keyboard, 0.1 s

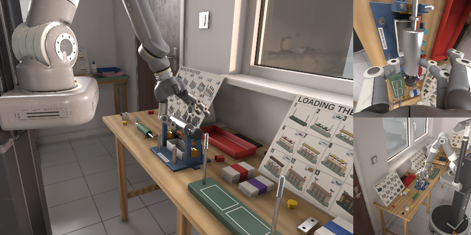R 25 317 879, 36 93 2, 82 -32 47, 35, tips 0 -31 175, 30 95 177, 0 27 177, -30 95 176. Base. Camera 463, 0 32 95, 100 -2 0

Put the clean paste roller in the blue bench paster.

> f8 x15
